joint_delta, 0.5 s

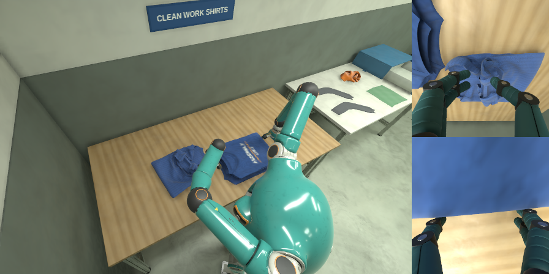R joints 39 134 -116 121 141 -12 -6, 4 -584 36, 1 0 -100, 62 -78 1, 126, tips 0 -72 146, 12 72 146, -12 70 146. L joints 110 0 -81 75 -99 79 151, 378 -229 141, 25 -8 -97, 61 79 9, 35, tips 0 27 146, 12 -26 147, -12 -26 147. Torso joints 476. Base. Camera 254 358 1099, 14 -63 -76, -96 -27 4

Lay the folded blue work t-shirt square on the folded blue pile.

R422489578532482528552499t500500500i500497501m500500500 L499500500500500499500501t500500500i500499499 B500500500
